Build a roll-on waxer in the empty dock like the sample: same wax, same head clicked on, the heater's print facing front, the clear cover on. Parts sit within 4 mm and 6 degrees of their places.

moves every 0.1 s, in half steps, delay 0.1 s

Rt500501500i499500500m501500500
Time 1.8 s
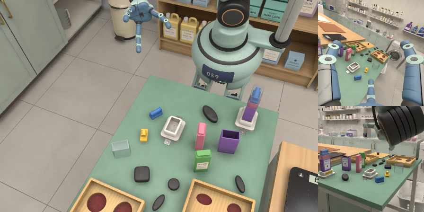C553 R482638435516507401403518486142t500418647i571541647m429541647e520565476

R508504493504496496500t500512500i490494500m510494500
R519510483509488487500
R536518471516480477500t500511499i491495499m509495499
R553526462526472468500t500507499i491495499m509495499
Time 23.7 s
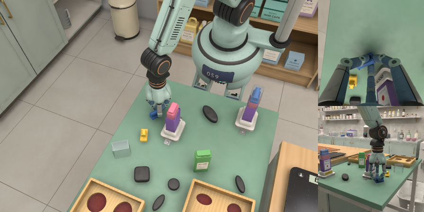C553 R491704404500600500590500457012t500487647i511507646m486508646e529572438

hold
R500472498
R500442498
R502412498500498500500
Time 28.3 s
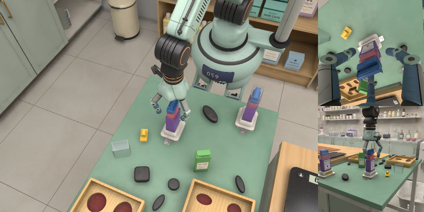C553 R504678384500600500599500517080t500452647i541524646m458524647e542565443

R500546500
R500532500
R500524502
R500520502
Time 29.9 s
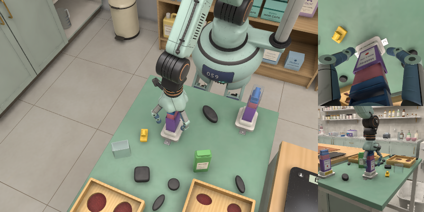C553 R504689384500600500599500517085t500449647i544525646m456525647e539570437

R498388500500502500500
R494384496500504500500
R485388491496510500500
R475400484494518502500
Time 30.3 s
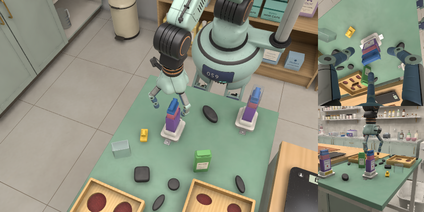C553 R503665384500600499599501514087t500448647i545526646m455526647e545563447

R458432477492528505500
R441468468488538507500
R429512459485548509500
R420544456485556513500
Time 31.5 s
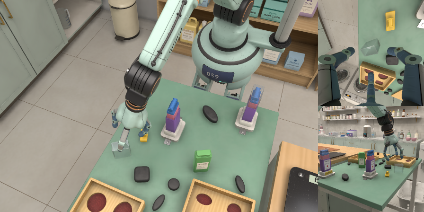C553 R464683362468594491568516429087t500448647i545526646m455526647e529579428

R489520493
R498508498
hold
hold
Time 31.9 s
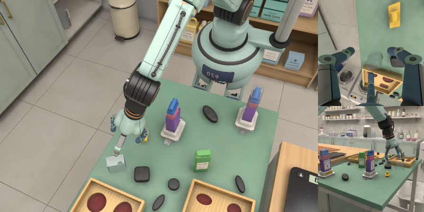C553 R462687361465593492564518425087t500448647i545526646m455526647e527583425

hold
hold
R495498480500502500500
R491498461
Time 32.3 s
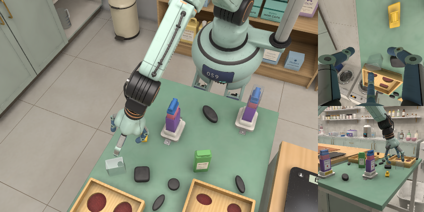C553 R462687360465593492564518425087t500448647i545526646m455526647e527583425

R488498445500502500500
R486498441500504500500
R488498451
R491498463
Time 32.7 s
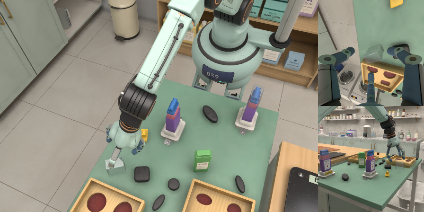C553 R459686349465594494562518424087t500448647i545526646m455526647e525590419

R495498480
hold
R500500500
hold
R500502500t500506500i495497500m505497500
R500510498t500512500i489494500m510494500
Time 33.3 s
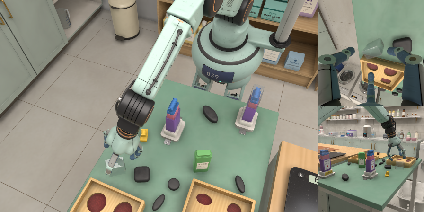C553 R458686345465593493562518424087t500448647i545526646m455526647e524594416

R500520498t500512500m510494500
R500530498t500512500i490494500m510494500
R500538500t500512500i490494500m511494500
R500540500t500512500i490494500m511494500
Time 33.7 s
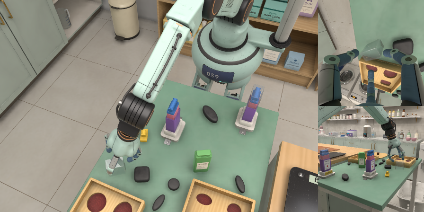C553 R458690345465593493562518424064t500461647i535520647m465520647e523596415

R500536500t500513500i490494500m511494500
R500526500t500513500i490494500m511494500
R500514500498498502500t500506500i489494500m510494500
Rt500502498i498499499m504497498
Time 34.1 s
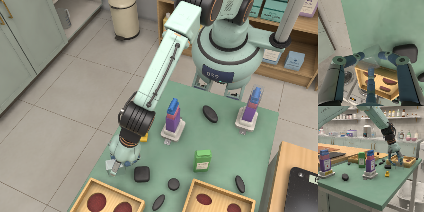C553 R458697345465593493562518424038t500474647i524513647m476515647e522599413

R500506500500500500500t500506496i495497496m508494495
Rt500510495i492496495m512492493
Ri492496496m511493494
hold
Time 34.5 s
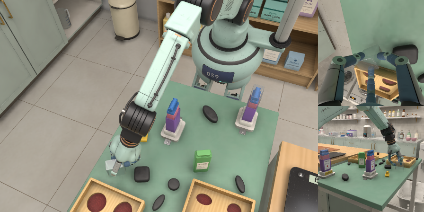C553 R458698345464593492563518424035t500475646i522512645m477514646e522599413

Rt500509497i493496498
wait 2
R502478502
R506450506500496500500
R519422519500486500500t500508497m510491496
R537406535500478500500
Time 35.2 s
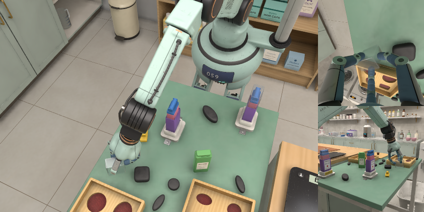C553 R459693345464593492563518425035t500475646i522513646m477514646e523596415

R554402550500470500500
R563406560500462498500
R569412565502458498500
R573416569502456500500
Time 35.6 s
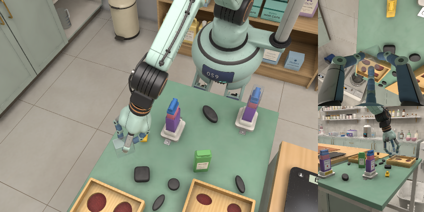C553 R469673355467593484578518440035t500475646i522512646m477514646e533577429

R575424571500456500500
R578428572500452498500
R580438574502450498500
R582450576502450498500
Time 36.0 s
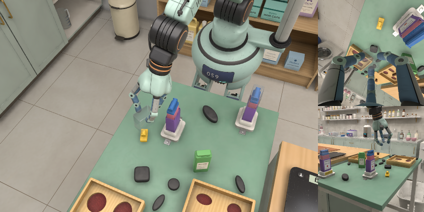C553 R486656370474593474594518470035t500475646i522512646m477514646e547561451

R573472569502456498500i493496497m509490495
R562494558502462498500
R539518537502476498500
R519530519500488500500
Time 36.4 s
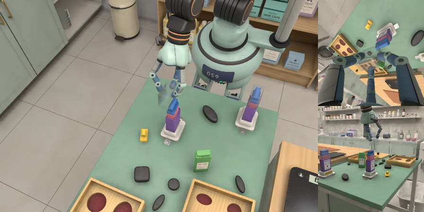C553 R502650385484593467598518502035t500475646i522512646m476513646e558555468

R506522506
R502508502502498498500
R500500500
hold
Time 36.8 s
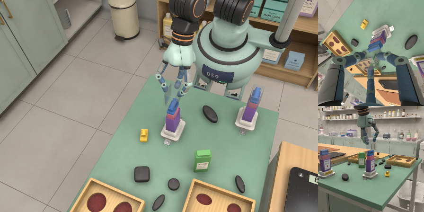C553 R505654387486593467598518508035t500474646i521512646m476513646e559555469

hold
R500504498504498502500
R500508496506498502500
R500512496
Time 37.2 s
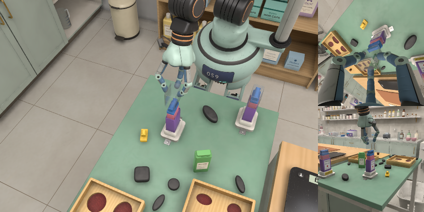C553 R505654387486594468598518509035t500474646i521512646m476513646e559555468

R500516500502500500500
R500520502i495496498
R500522500
R500522500
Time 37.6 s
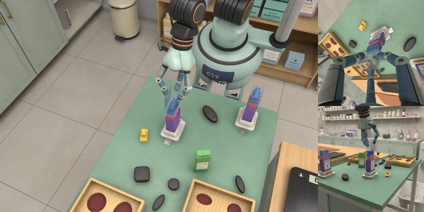C553 R505658387486594470598518509035t500474646i521512646m476513646e557556466

R500524500
R500528500
R500530500
R500530500
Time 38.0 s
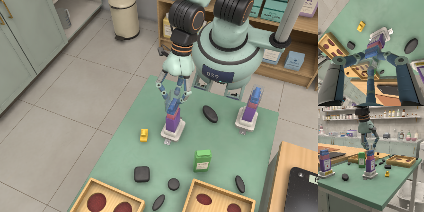C553 R505663387486594470598517509036t500474646i522512646m476513646e555556464

R500528502
R500522500
R500514500
R500510500
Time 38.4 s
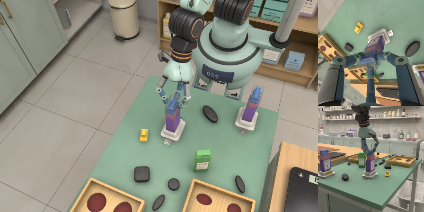C553 R504669387486594470598518509036t500474646i522512646m476513646e553557461

R500506500
R500504500
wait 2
R500502500t500505498i498498499m505496498
R500500500t500501500i500500501m501500500
Rt500498500i502501500m498501500
R500496500t500496500i504502500m496502500
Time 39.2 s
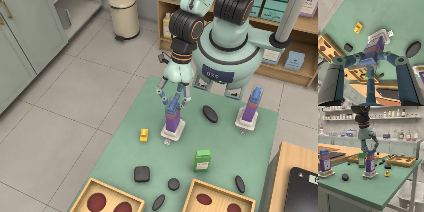C553 R505670387486594470598518509037t500474646i522512646m476514646e553557460

R500476500t500488500i510506500m491505500
R502448502t500488500m491505500
R509418515t500492500m495503500
R520402533t500498500
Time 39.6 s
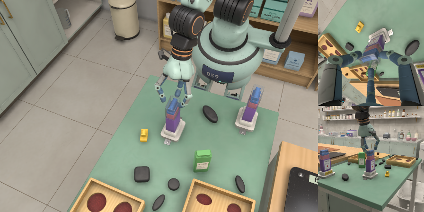C553 R505665387486594470598518509054t500464647i529517646m469518646e555556463

R530410550
R534430556
R530452550
R523472538
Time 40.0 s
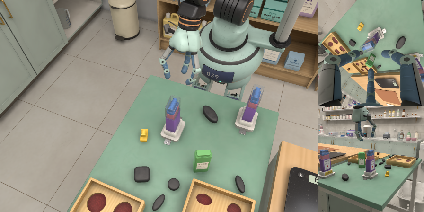C553 R511646396486594469598518509059t500462647i532518646m467519646e567554480

R511488519
R504496506
hold
hold
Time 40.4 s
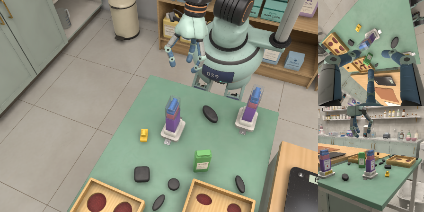C553 R514642402486594470598518509059t500462647i532519646m467519646e571554486

hold
hold
hold
hold
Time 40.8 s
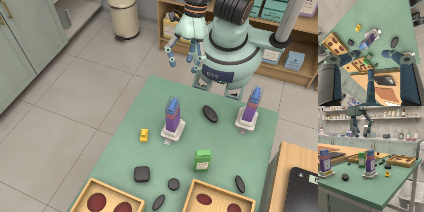C553 R514642402486594470598518509059t500462647i532519646m467519646e571554486

hold
hold
hold
hold
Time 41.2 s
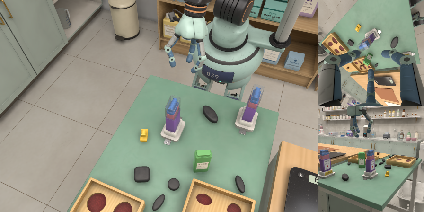C553 R514642402486594470598518509059t500462647i532519646m467519646e571554486

done
